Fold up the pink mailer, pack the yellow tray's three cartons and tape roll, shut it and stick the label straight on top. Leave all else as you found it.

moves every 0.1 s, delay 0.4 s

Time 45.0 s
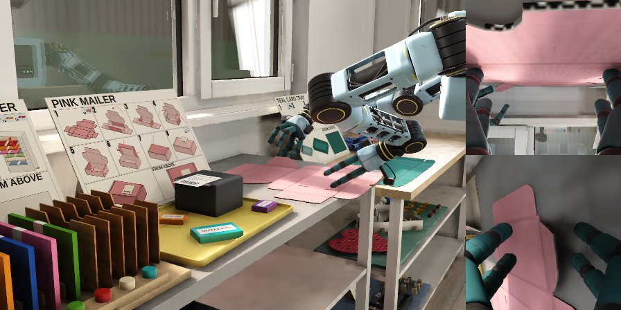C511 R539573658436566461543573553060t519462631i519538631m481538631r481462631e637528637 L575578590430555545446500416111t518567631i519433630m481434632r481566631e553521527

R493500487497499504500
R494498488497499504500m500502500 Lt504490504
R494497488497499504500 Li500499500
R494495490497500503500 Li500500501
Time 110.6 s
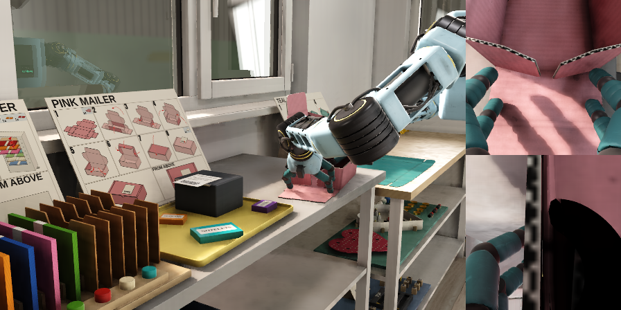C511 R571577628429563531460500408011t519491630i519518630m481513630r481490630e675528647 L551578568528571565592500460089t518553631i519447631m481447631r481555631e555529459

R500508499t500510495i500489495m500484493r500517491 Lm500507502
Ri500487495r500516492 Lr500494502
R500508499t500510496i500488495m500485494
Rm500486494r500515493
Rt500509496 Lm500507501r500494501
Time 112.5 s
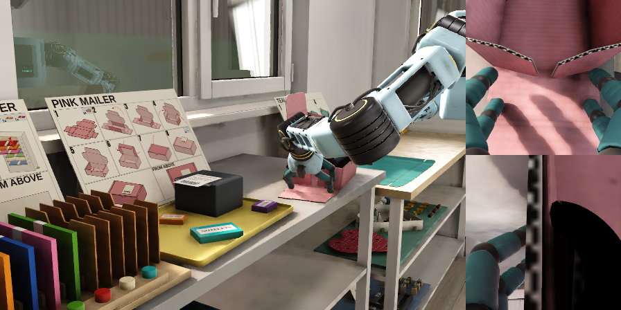C511 R571577628429563531460500408012t519490630i519518630m481513630r481490630e675528647 L551578567528571565592500460089t518553631i519447631m481448631r481553631e555529459

hold
Rt500512494i500485494m500482492r500519490 Lm500504501
R500510499t500521488i500471485m500470482r500531480 Lm500503501
R500508499t500527482i500462475m500461472r500539469 Lr500495501
R500506499t500527482m500461471r500540468
R500504499
R499501499i500470478 Lm500502501
R499499499
R499497499 Lm500501501
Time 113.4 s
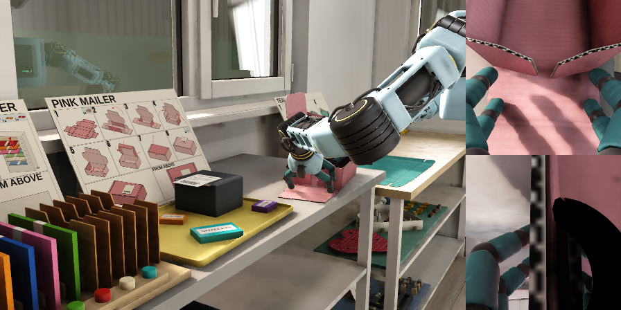C511 R571578628429564531460500408002t519493629i519511628m481511629r481492629e675528647 L551578567528571565592500460089t518553631i519447631m481448631r481553631e555529459

R499495499
Lm500500501
Lm500499500
R499498499 Lr500494501
hold
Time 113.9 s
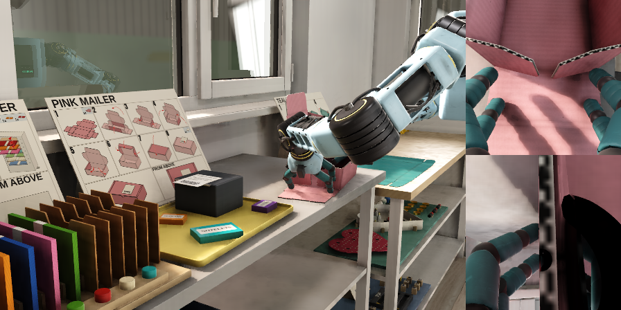C511 R571577628429564531460500408002t519493629i519511628m481511629r481492629e675528647 L551578567528571565592500460089t518553631i519447631m481449632r481553631e555529459

Lm500498500
hold
hold
R500501499t500521487i500475485m500468479r500531477 Lm500497500
R499502499t500517491i500481490m500474485r500526483 Lm500497499
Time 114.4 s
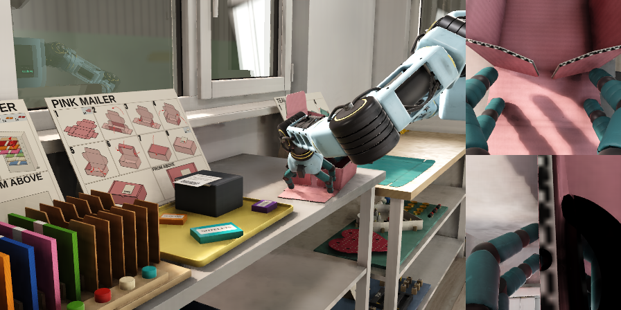C511 R571576628429563531460500408002t519493629i519511628m481511629r481493629e675528647 L551578567528571565592500460089t518553631i519447631m481449632r481553631e555529459

R499503499t500514493i500485493m500478488r500522487
R499503499t500512494i500488494m500480490r500520489 Lm500496499
R500503499t499511495i500490495m500483491r500518490
R500504499t499510495i500491496m500484492r500516491
R499505499t500509496i500492496m500485493r500515492 Lm500496500
R499506499i500493496m500486493
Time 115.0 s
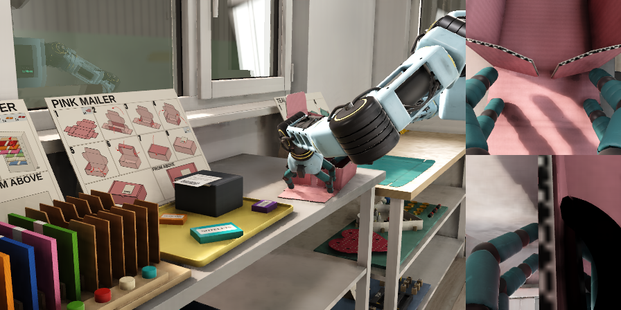C511 R571577628429563531460500408004t519492629i519512628m481511629r481492630e675528647 L551578567528571564592500460089t518553631i519447631m481448631r481553631e555529459

Rt500508496i500494497m500486494r500514493 Lm500496500
Rm500487494r500513493 Lm500496500
hold
Rt500508497i500494498r500513494 Lr500496501
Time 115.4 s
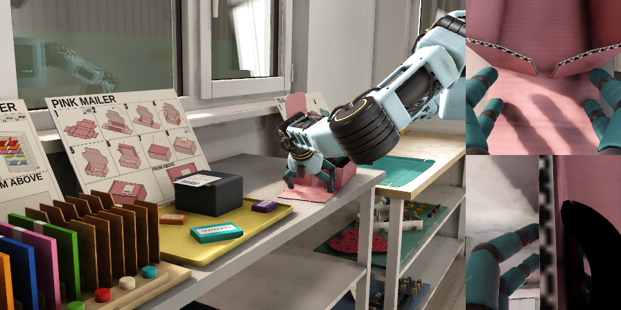C511 R571577628429563531460500408004t519492630i519513628m481512630r481492630e675528647 L551578567528571564592500460089t518553631i519447631m481448631r481552631e555529459

hold
hold
R499507499
R499508499
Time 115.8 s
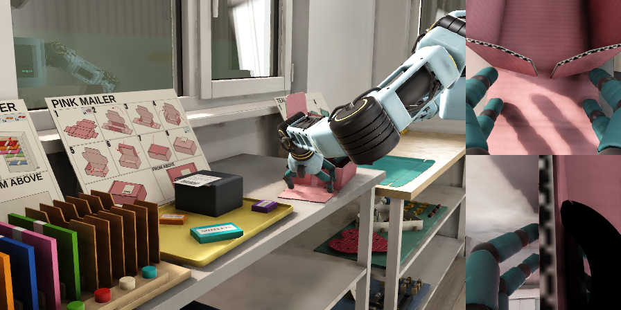C511 R571578628429563531460500408005t519492630i519513628m481512630r481492630e675528647 L552578567528571564592500460089t518553631i519447631m481447631r481552631e555529459

R499509499i500495498m500488495r500513494 Lr500497501
R499510499
Lm500496499
hold
Lr500498501
hold
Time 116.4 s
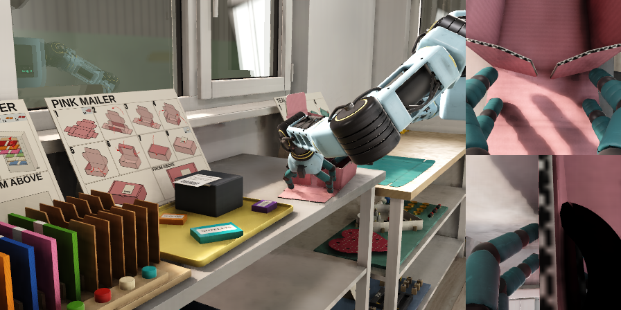C511 R571578628429563531460500408005t519492630i519513628m481512630r481491630e675528647 L552578567528571564592500460089t518553631i519447631m481447631r481552631e555529459

Rt500507497 Lm500498500
Lr500498501
hold
Rt500506497i500497499m500490496r500511495 Lm500499500r500499501
R499510499t500504498i500501500m500493497r500508496
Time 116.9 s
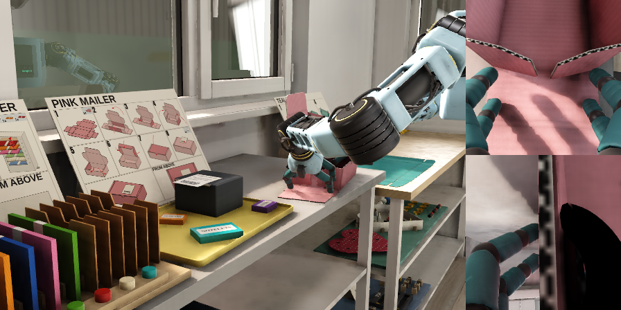C511 R571578628429564531460500408005t518492630i519513628m481512630r481491630e675528647 L552578567529571564592500460089t518553631i519447631m481446631r481552631e555529459

Rt500503499i500503501m500496499r500505498
Rt500502499i500504501m500497499r500504498 Lm500499500
Rt500502500i500504502m500498500r500503499
Rt500501500i500504501m500499500r500503499 Lm500499500r500499500
Ri500504501r500502499 Lm500500499
Rm500499499 Lm500501500
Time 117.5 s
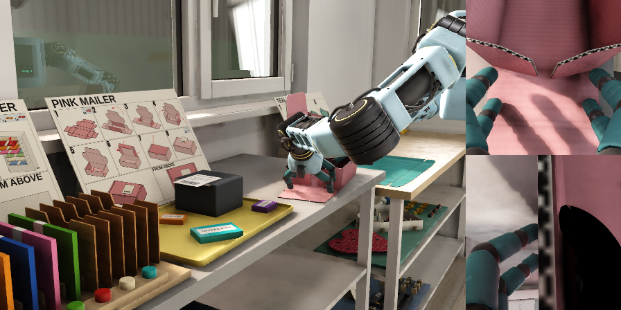C511 R571578628429564530460500408007t518491630i519515629m481512630r481491630e675528647 L551578567529571564592500460089t518553631i519447631m481446631r481552632e555529459

Rr500502499 Lr500500501
Rt501501500
Ri500501500m500499500
Rm500500501 Lr500499500
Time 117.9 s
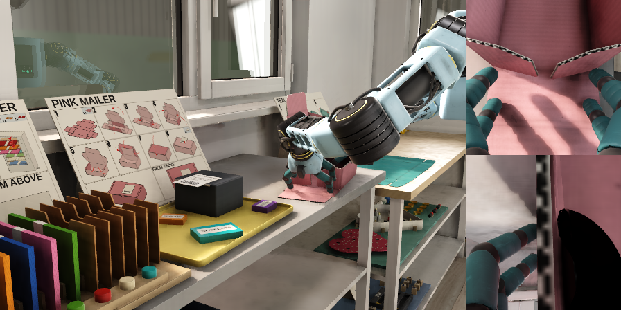C511 R571578628430564530461500408013t518490630i519519630m481513630r481490630e675528647 L551578567529571564592500460089t518553631i519447631m481446631r481553631e555529459

Ri500501500
Rr500502500
Ri500501500m500500499
R499508500 Lm500501501
R499507500
R499506500r500502499
R499505500 L501505501500500500500
R499504500
R499503500
R499502500
R499502500 Lm500501500
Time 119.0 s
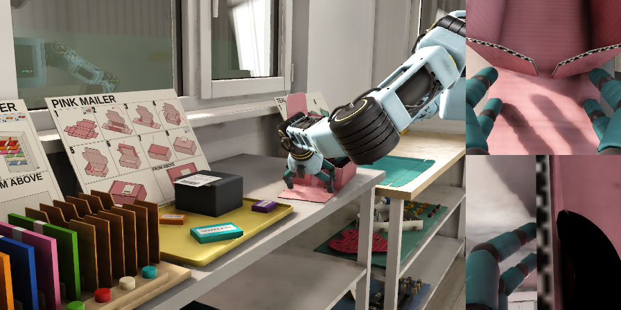C511 R571578628430565530461499408016t519489631i519522630m481514630r481489631e675528647 L551578567528571565592500460089t518553631i519447631m481447631r481553631e555529459

R499501500
R500500500 Lr500499501
Re500500500
R500501499
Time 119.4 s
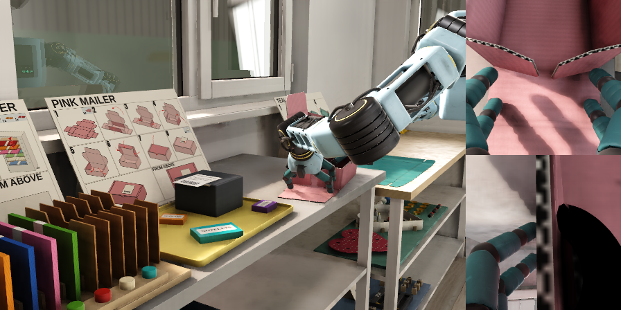C511 R571578628429564530460500408016t519490631i519522630m481514630r481489631e675528647 L551578567528571564592500460089t518553631i519447631m481447631r481553631e555529459

Ri500499500m500498500
Rm500499500
hold
Rm500499500 Lr500498501
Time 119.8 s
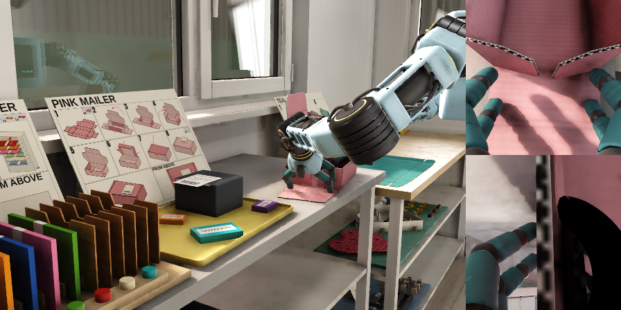C511 R571577628428562531460500408016t519490631i519522630m481514630r481489630e676528647 L551578567528571564592500460089t518553631i519447631m481447631r481554631e555529459

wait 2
R500500499
R500497499
R500495499 Lr500497500
R500493499
hold
R500497500 L501505500m500501501
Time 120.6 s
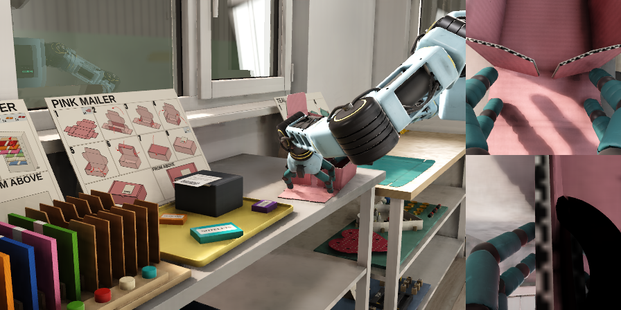C511 R571577628428562531460500408015t519490631i519521630m481514630r481489630e675528647 L551578567528571564592500460089t518553631i519447631m481447631r481554631e555529459

hold
hold
hold
R500503499501500502500
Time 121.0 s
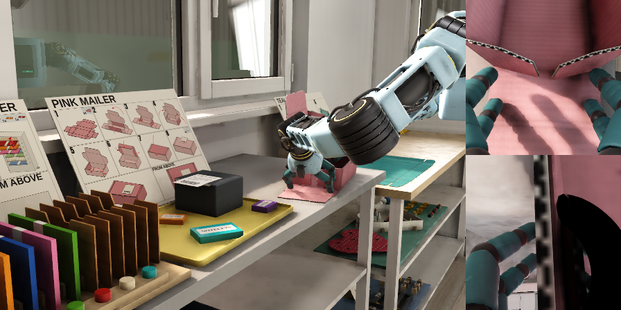C511 R571575628427561531460500408015t519490631i519521630m481514630r481489630e676527648 L551578567528571564592500460089t518553631i519447631m481447631r481554631e555529459

R501505499501500503500t499502499m500498499 Lr500496501
R501507499502500504500
R501506499
R501507499501500503500r500502500
R501508499
R501510499
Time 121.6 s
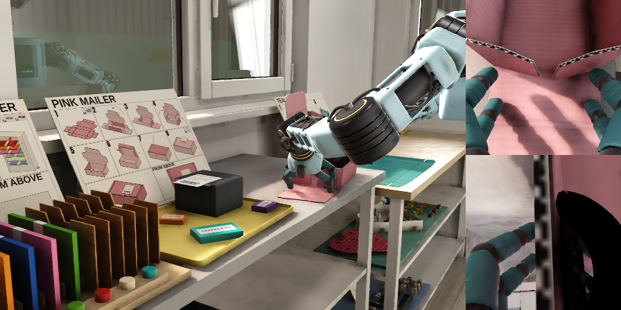C511 R571576628426560532460500408015t519490631i519521630m481514630r481490630e676528647 L551578567528571565592500460089t518553631i519447631m481447631r481554631e555529459

R500511499 Lm500501500r500496502
R500512500502501503500
R500513500
R500514500 Lr500496501
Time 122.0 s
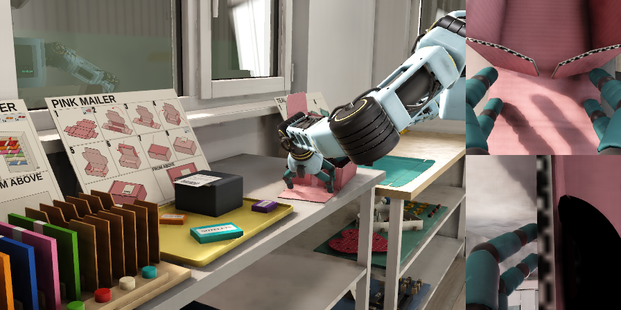C511 R571576628425558532460500408014t518490631i519521630m481513630r481490631e677528647 L551578567528571565592500460089t518553631i519447631m481447631r481553631e555529459

R500515500
hold
hold
hold
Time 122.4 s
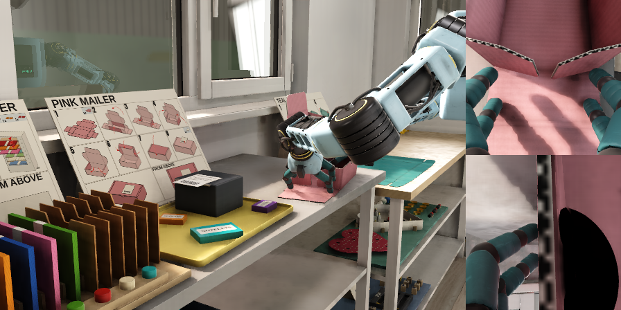C511 R571577628427560531461500408015t518490631i519521630m481513630r481489631e676528647 L551578567528571564592500460089t518553631i519447631m481447631r481553632e555529459

R499511500501502505500t500501500r500501499
R499508500500502504500t500499500m500501500r500501500 Lm500502501
R499504501500502504500t500498500i500502500m500502500r500498500 Lm500503501r500497501
R499499501501502504500t500496500i500505500m500505500r500496500
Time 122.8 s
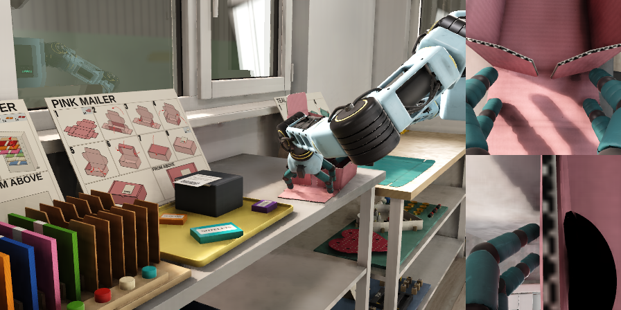C511 R571577627427561531461501408015t518490631i519521630m481513630r481489631e676528647 L551578567529571564591500460089t518553631i519447631m481446631r481552631e555529459

R498494501502501504500t500487500i500511501m500511501r500486500 Lr500497500
R498492501502501503500i500508501m500509501 Lm500502500
Ri500502501r500491500
R500496500501501501500i500496500m500503501 Lr500496501
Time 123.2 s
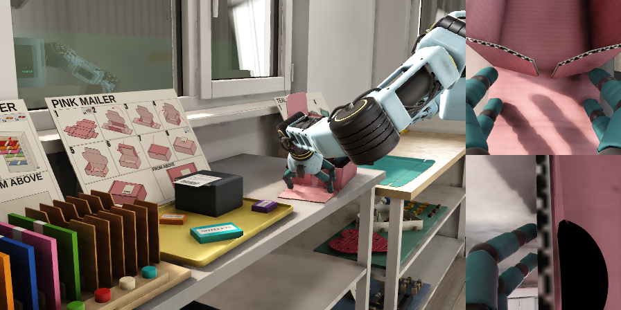C511 R571577627428563530461499408017t518488631i519521630m481514630r481488631e676528647 L551578567528571564592500460089t518553631i519447631m481447631r481553631e555529459

Lr500495501
Ri500497500
Rm500501500
Lm500501501
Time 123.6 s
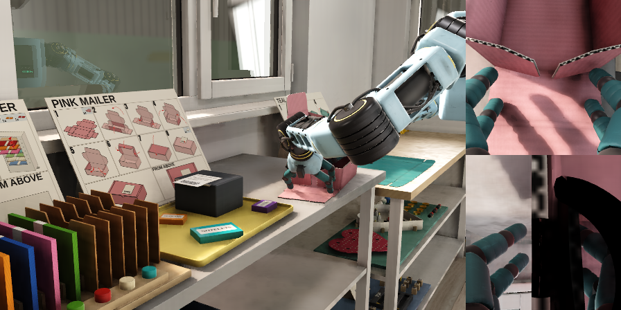C511 R570575628427561531460500408037t518476631i519529631m481523631r481476631e676528647 L551578567528571564592500460089t518553631i519447631m481448631r481554631e555529459

Rt501500500
Lr500494502
hold
R501500500500500499500
R504498499497500493500
R507497497494500487500 Lr500494501
R509496496492500482500 Lm500501500
R510497495491500479500
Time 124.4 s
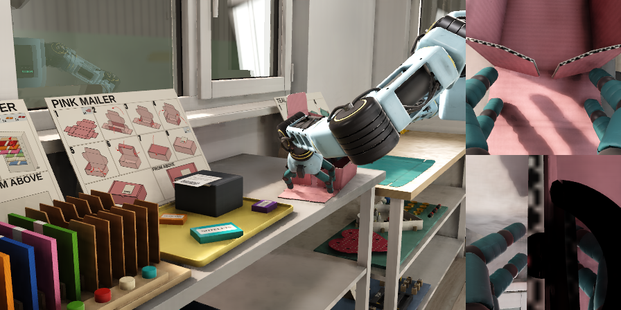C511 R571575628427560532460500409033t519475631i519525631m481525631r481475631e676528647 L551578567528571564592500460089t518553631i519447631m481447631r481554631e555529459

R511497495491499478500
R511498495490499478500 Lr500493501
R511498495490500479500
R510498495491500480500 Lm500500501
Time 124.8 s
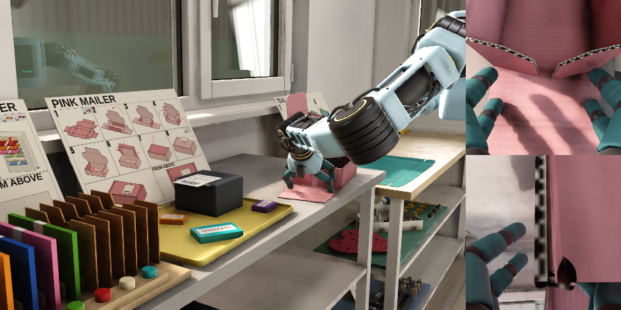C511 R573574627435570529459500409033t519475631i519525631m481525631r481475631e674526649 L551578567528571564592500460089t518553631i519447631m481447631r481554631e555529459

R507499496494500485500
hold
R501500499
hold
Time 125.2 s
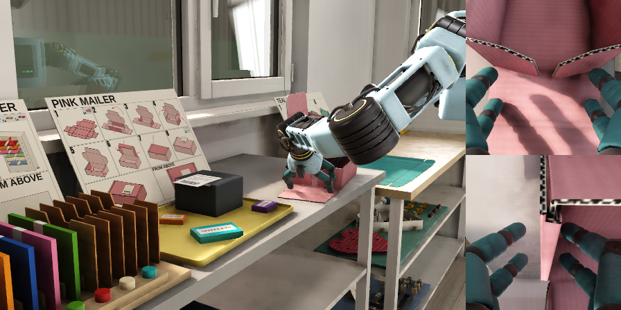C511 R577574625454587520460500408033t519475631i519525631m481525631r481475631e669523650 L551578567528571564592500460089t518553631i519447631m481447631r481554631e555529459

hold
R495500502504500506500 Lm500501500
R491501503508500513500
R488501504512499517500e508503499 Lr500493501
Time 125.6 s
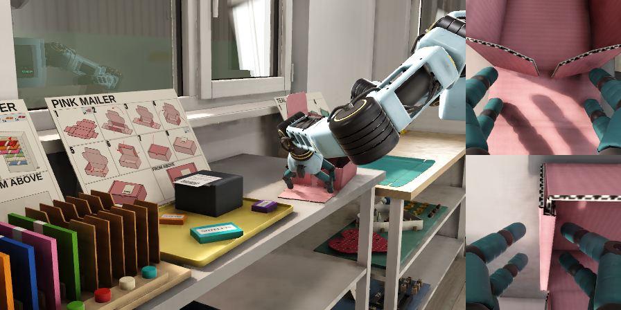C511 R579574624466593515460500408033t519475631i519525631m481525631r481475631e666523650 L551578567528571564592500460089t518553631i519447631m481447631r481553631e555529459

R489501503513499519500e509504498
R489501504514499519500
R490501503514498519500
R491503503514498518500
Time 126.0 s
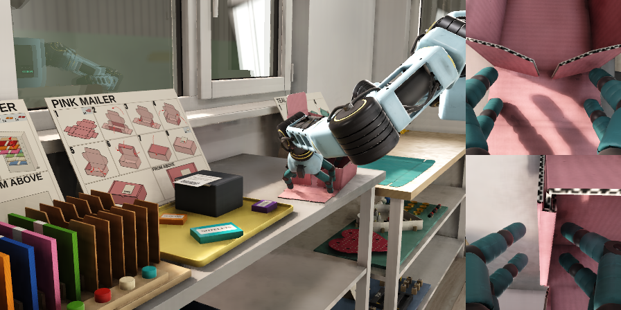C511 R577574625459589520460502409033t519475631i519525631m481525631r481475631e666523650 L551578567528571564592500460089t518553631i519447631m481447631r481553631e555529459

R493503502514498517500 Lr500492502
R496505501512498513500
R498505500509498510500
R499506499506499506500
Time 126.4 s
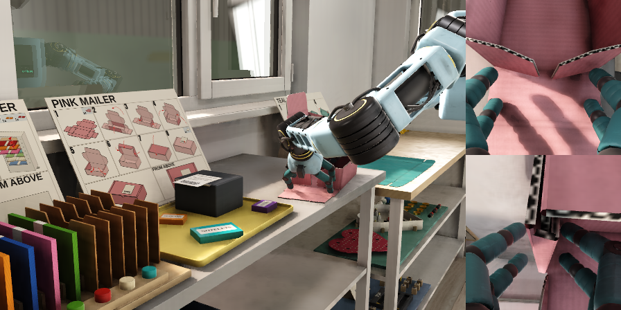C511 R572574627441574533460508409033t519475631i519525631m481525631r481475631e669525649 L551578567528571564592500460089t518553631i519447631m481447631r481553631e555529459

R500506499
R500506500
R501506500 Lr500492501
R501507501 Lm500501501
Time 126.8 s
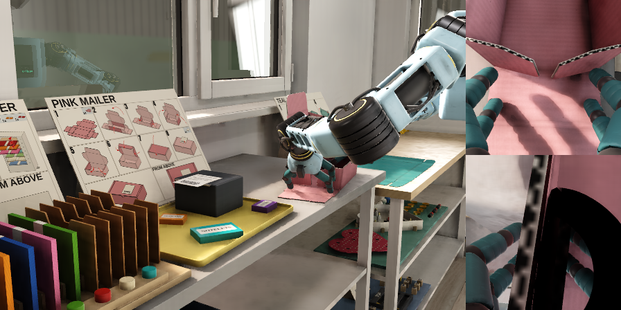C511 R570575627430559540460514409033t519475631i519525631m481525631r481475631e671528647 L551578567528571564592500460089t518553631i519447631m481447631r481553631e555529459

R501508501
R500508501
hold
hold
